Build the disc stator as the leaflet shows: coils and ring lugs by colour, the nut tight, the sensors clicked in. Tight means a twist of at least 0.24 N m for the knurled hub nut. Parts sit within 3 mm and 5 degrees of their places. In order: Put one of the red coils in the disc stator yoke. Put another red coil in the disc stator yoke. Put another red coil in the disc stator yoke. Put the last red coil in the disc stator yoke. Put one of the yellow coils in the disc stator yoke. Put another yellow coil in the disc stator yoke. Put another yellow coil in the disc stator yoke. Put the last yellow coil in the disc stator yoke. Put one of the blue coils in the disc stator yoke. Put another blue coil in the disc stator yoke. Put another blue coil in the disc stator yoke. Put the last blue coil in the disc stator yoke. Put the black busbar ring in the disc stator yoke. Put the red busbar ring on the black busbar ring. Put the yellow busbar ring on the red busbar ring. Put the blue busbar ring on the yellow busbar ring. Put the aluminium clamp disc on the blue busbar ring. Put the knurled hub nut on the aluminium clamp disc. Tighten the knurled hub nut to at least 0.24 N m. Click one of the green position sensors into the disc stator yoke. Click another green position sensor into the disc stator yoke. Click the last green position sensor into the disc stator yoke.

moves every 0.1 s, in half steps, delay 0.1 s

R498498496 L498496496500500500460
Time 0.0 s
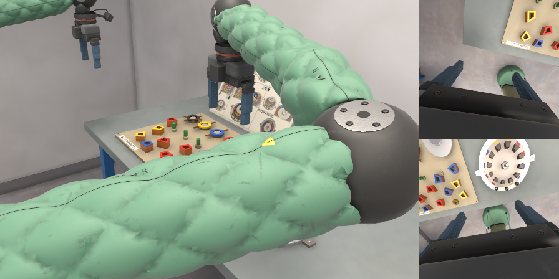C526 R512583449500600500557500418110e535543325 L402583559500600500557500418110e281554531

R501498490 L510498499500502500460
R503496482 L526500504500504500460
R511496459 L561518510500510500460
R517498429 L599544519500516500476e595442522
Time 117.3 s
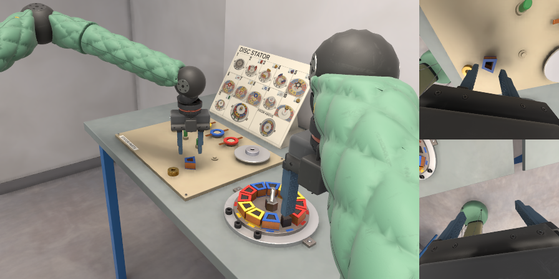C526 R538582345500600500557500418110e511563227 L487633496500600500599500511046e371546536

hold
L498504500
L498520500
L498538500
L496542502
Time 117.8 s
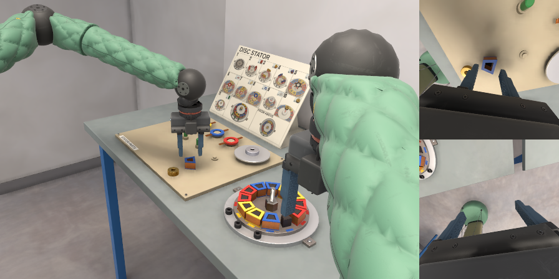C526 R538582345500600500557500418110e511563227 L488637496500600500599500511046e372548536

L496534500
L496522500
L498510500500500498460
L498502500500500498460
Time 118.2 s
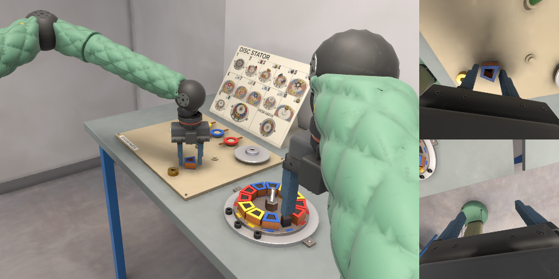C526 R538582345500600500557500418110e511563227 L487643496500600500599500511046e373551537

L498498500500500500460
L496498500500500500460
L498498502500500500490e512500497
L498498502500500500490e512500497
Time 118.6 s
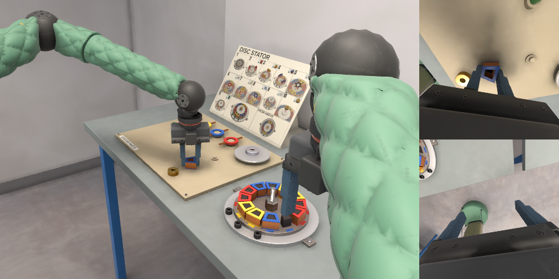C526 R538582345500600500557500418110e511563227 L487643496500600500599500511031e373551537

L498498500500500500490e512502497
hold
hold
hold
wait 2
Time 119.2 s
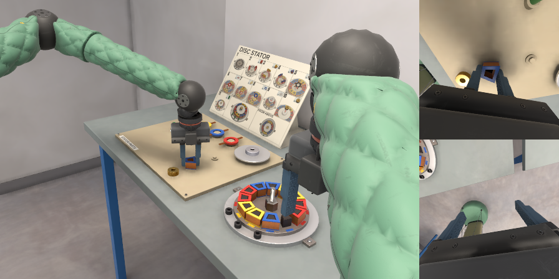C526 R538582345500600500557500418110e511563227 L488643496500600500599500511031e373551536

L496482500
L496460500
L498424500
L502400494500504500500e503462490
L522406471500516500500e529462482
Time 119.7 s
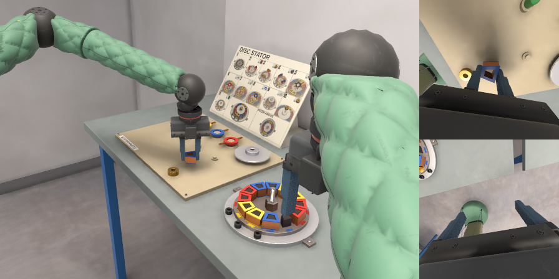C526 R538582345500600500557500418110e511563226 L488633496500600500599500511031e371545536

L546436443500530500500e566474472
L568470416500544500500e601492463
L581488403500552500500e613506457
L585498395500556500500e622514450
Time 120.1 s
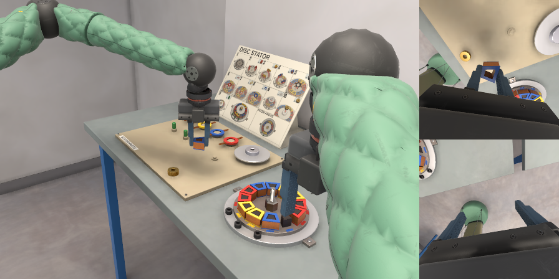C526 R538583344500600500557500418110e511563227 L499621482500600500599500486031e387541529

L585496393500558498500e622514442
L581494395500556498500e616514438
L583494393500558498500e617520432
L583496395500556498500e613522427
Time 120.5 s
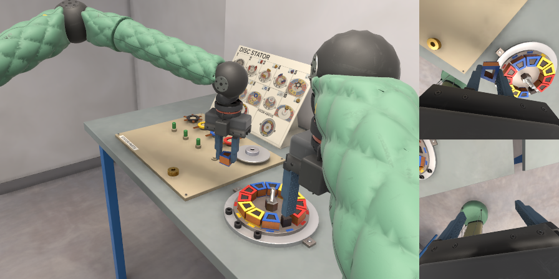C526 R538582345500600500557500418110e511563227 L517621460500600500585501447031e410543517

L583498397498556500500e611528421
L583498397500556500500e608530415
L581498399500554498500e600530412
L572502407500550498500e590530414
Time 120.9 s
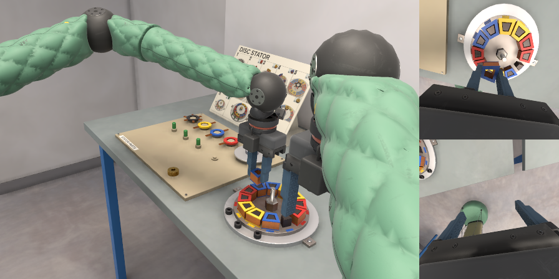C526 R538583345500600500557500418110e512563227 L536621438499600500556501417031e431546500

L557510430500538498500e571532429
L533532458500524498500e549540453
L509552487e528540478
L498550502
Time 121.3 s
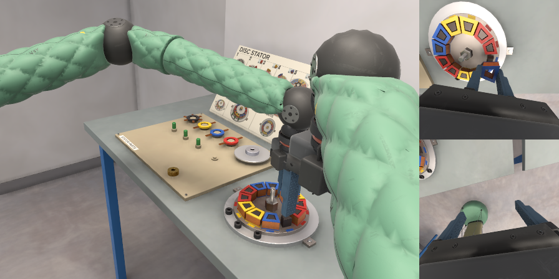C526 R538582345500600500557500418110e512563227 L547627425500600501534501406031e440552492

L496532502
L498512500
hold
hold
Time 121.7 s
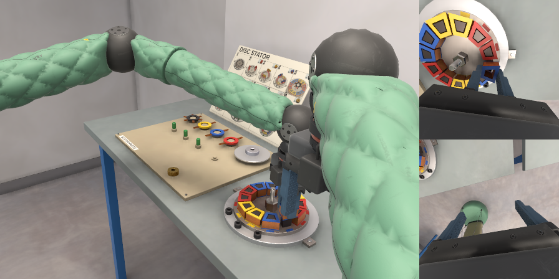C526 R538582345500600500557500418110e512563227 L547633425500600500534500406031e441554491

L496496502
hold
hold
hold
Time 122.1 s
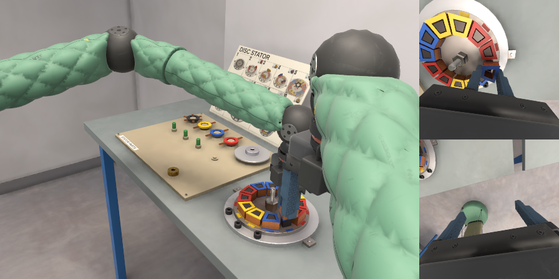C526 R538582345500600500557500418110e512563227 L547633425500600500534500406031e440554492

L496496502
hold
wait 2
L498498502
L496502500
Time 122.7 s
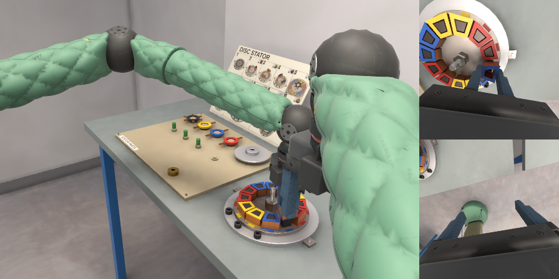C526 R538582345500600500557500418110e512563227 L546633425500600500534500406031e440554492

L496506500
L496506500
L498506502
L496506500
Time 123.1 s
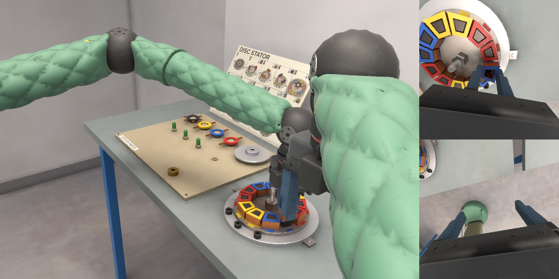C526 R538582345500600500557500418110e512563227 L546635425500600500534500406031e440555492

L496508500
L498508500
L498508502
L498506500
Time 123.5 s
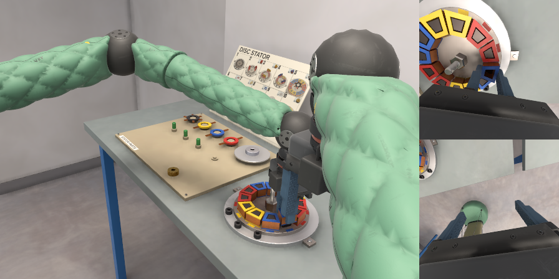C526 R538582345500600500557500418110e512563227 L546637425500600500534500406031e441557492

L496508500
L496508500
L498508502
L498506502
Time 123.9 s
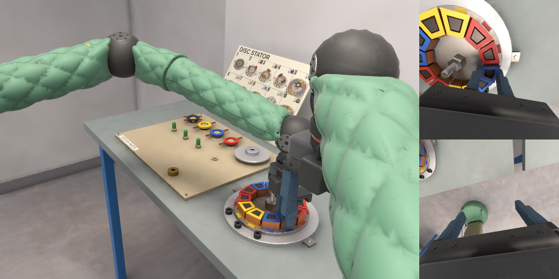C526 R538582345500600500557500418110e512563227 L546640425500600500535500406031e441558492

L498504500
hold
hold
hold
L498496500
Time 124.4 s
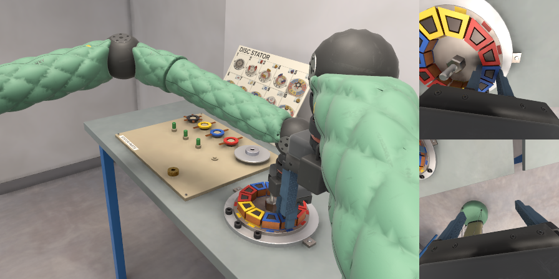C526 R538583345500600500557500418110e512563227 L546640425500600500535500406031e441559492

hold
hold
hold
L496496500
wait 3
L498496502500500500510
L498496502500500500509
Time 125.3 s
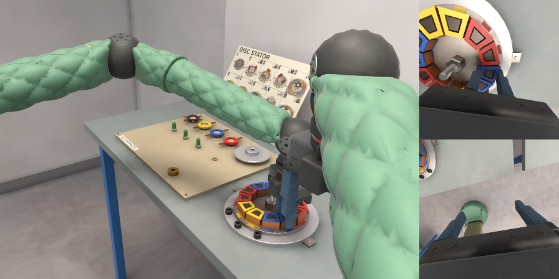C526 R538582345500600500557500418110e512563227 L546640425500600500534500406031e441559492

hold
hold
hold
hold
L496494500
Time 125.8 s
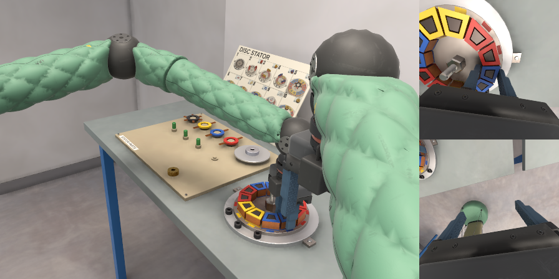C526 R538582345500600500557500418110e512563227 L546640425500600500534500406040e441559492

L496482500
L498464500
L498432500
L496412506500500500526e496466494
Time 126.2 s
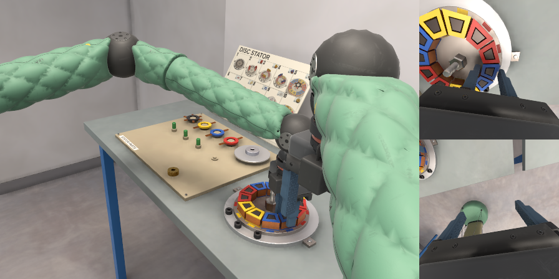C526 R538582345500600500557500418110e512563227 L546635425500600501534501406040e440555492

L486428527498498500500e487472507
L476460557e476492526
L462486594500496500500e457506551
L454494617500494500500e444508562
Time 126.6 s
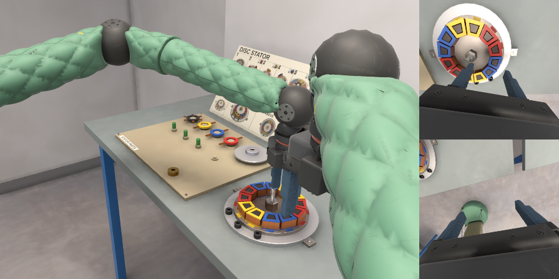C526 R538582345500600500557500418110e512563227 L543623433500600500535500406066e433550499

L447498633500494500500e438512566
L447498629500494500500e438512560
L450496627500494500500e436510556
L450496625500494500500e439512550
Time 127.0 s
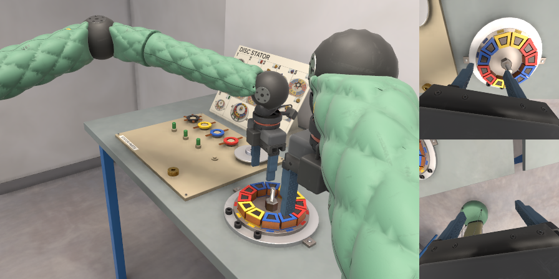C526 R538582345500600500557500418110e511563227 L533623460500600500540500408066e416550515

L450498627500494500500e439512546
L449498629500494500500
L449496633500492500500
L449498629e446516534
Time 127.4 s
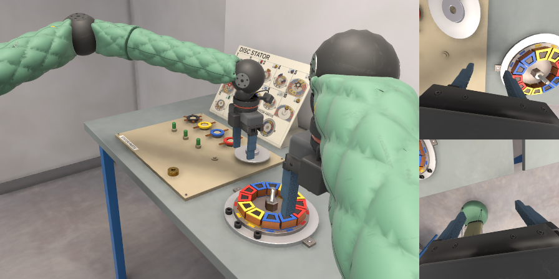C526 R538582345500600500557500418110e511563227 L523623487501600500544499410066e399552526

L450498627502494502500e448510529
L447496631502494500500e450510527
L447496629500494500500e452516525
L449496629500494500500e457518521
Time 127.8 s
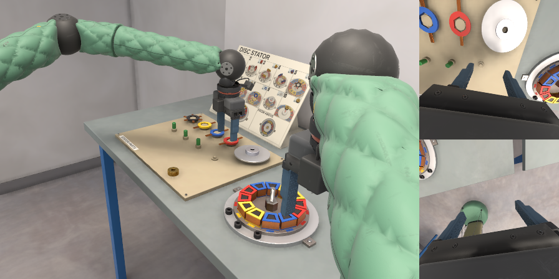C526 R538583345500600500557500418110e511564226 L512623514500600500548500412066e385553533

L450498625500494500500e463518518
L449498629502492500500e465518516
L447498631502492500500e469518514
L450498627500494500500e477520511
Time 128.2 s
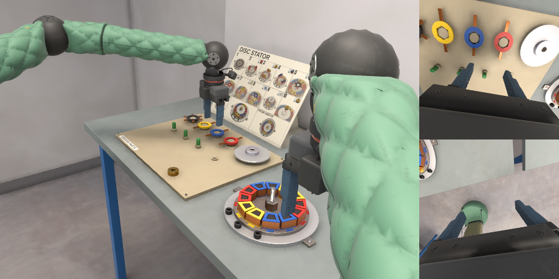C526 R538582345500600500557500418110e511563226 L502623541500600500552500415066e374555537

L450502627500494500500e484516507
L450510627502494500500e490520505
L450532627502494500500e500534506
L454552615500494500500e506540502
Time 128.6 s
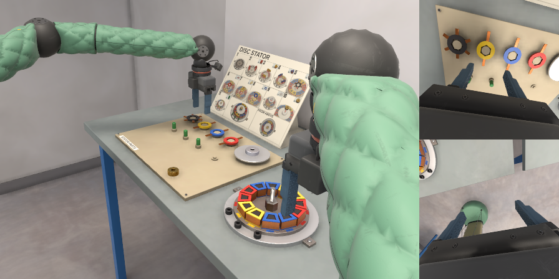C526 R538582345500600500557500418110e511564226 L492625568500600500556500417066e368559539

L466546584
L479530549
L491510519
L496502504
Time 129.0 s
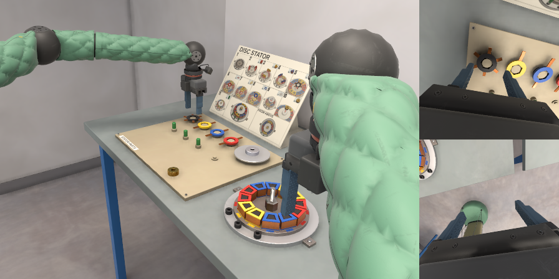C526 R538582345500600500557500418110e511564226 L486634584500600499557499418066e367563540

hold
hold
hold
hold
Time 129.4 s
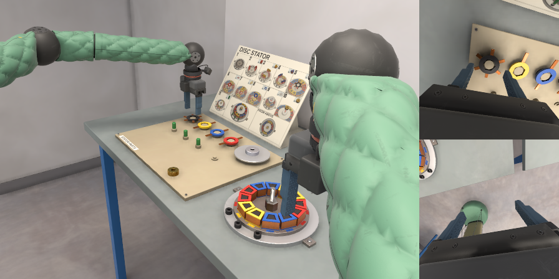C526 R538582345500600500557500418110e511564226 L486634584500600500557500418066e367563540

L498498498
L500498496
hold
L498496498
hold
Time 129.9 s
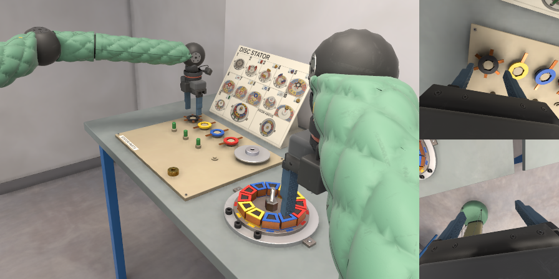C526 R538582345500600500557500418110e511564226 L486634584500600500557500418066e367564540

hold
L498510500
L498524500
L498532500
L498528502
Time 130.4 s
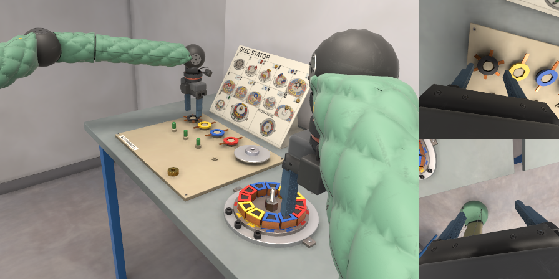C526 R538582345500600500557500418110e511564226 L486638584500600500557500418066e368566540

L498520500
L496510500500498498460
L496502500500498498460
L496498500500500500460
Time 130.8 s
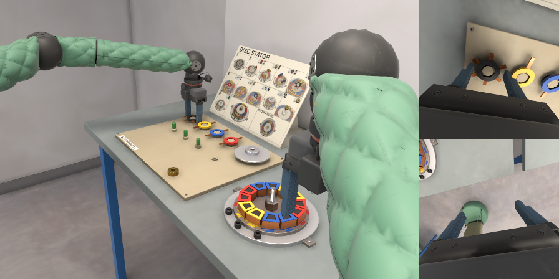C526 R538582345500600500557500418110e511564226 L486642584500600500558500419052e367567540

L498498498500500500490
L498498498500500500490
L498498500500500500490
hold
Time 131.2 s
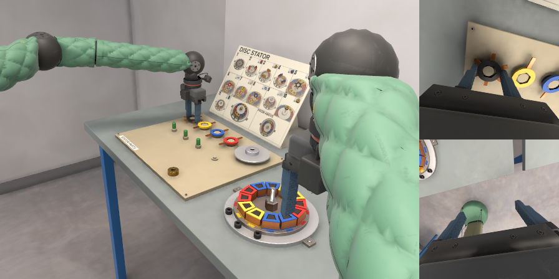C526 R538582345500600500557500418110e511564226 L486642584500600500558500418051e368567540

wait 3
L498482498e522496495
L498460496e520486495
L505426482e518472493
L510406463500496500500e517464491
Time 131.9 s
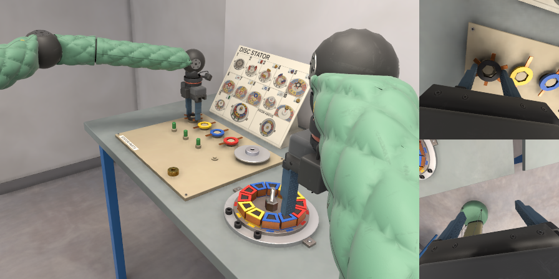C526 R538582345500600500557500418110e511563226 L486637584500600500558500419051e367563540

L525416425500492500500
L539450392500488500500
L546482377500488500500e543488487
L546492375500488500500e549488485
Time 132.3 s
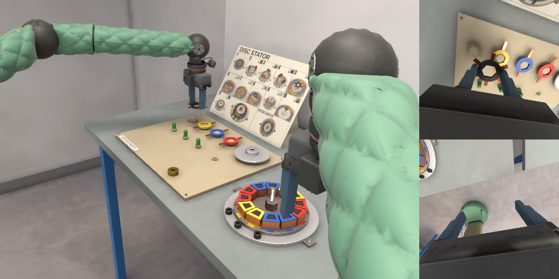C526 R537582345500600500557500418110e511564226 L493623566500600500563500422051e369557538

L547498371498486500500e555492484
L547496371498486500500e557496482
L545496371498486500500e561500480
L547496369500486500500e566500476
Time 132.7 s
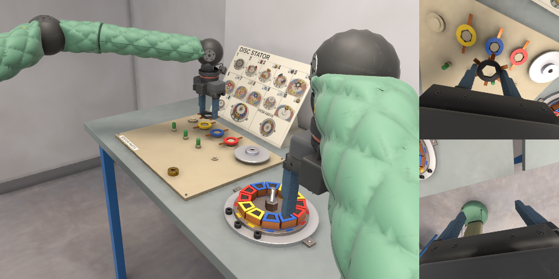C526 R538583345500600500557500418110e511564226 L503623539500600500570500429051e378554535

L547498371500486500500e570498473
L547498371498486500500e574496469
L547498371498488498500e578494465
L546496373500488498500e581496461
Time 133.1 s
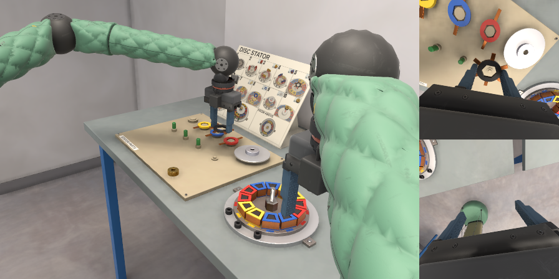C526 R538582345500600500557500418110e511563226 L514623512500600500577500437051e391551530

L546496373500486500500e585498456
L547496371498486500500e587500452
L546498373498488500500e586498448
L544498373500488498500
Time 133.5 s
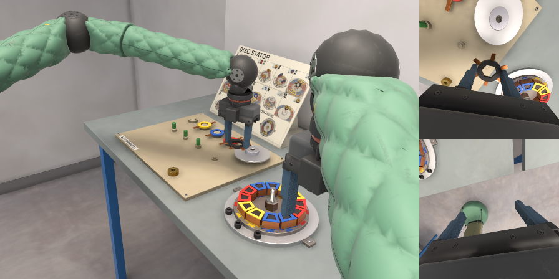C526 R538582345500600500557500418110e511563227 L524623485500600500583500444051e406549521

L547496371500486498500
L544496375500486500500e589506434
L544496373498486500500e591502426
L544496381500488498500e583504427
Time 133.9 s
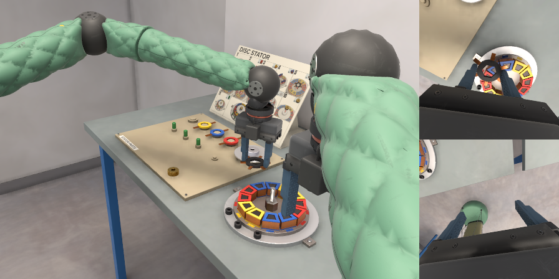C526 R538582345500600500557500418110e511563227 L535624458499600500588501453051e423547508

L532502410500492498500e564510442
L518512441500494500500
L505532478
L500552496
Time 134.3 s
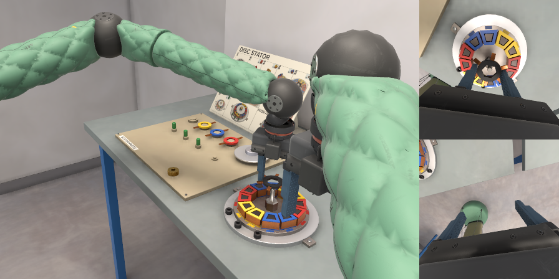C526 R538583345500600500557500418110e512563227 L541626441499600501591501458051e431549501

L498550500
L496534500
L496512500500500498500
L496502500
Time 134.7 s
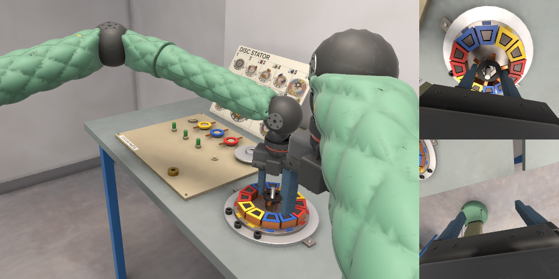C526 R538582345500600500557500418110e512563227 L541635441500600500591501458051e432553501

hold
hold
hold
hold
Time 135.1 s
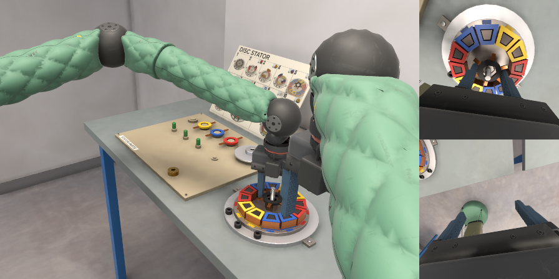C526 R538582345500600500557500418110e512563227 L541635441500600500591500458051e432554501

L498496502
hold
L496496502
L496496502
hold
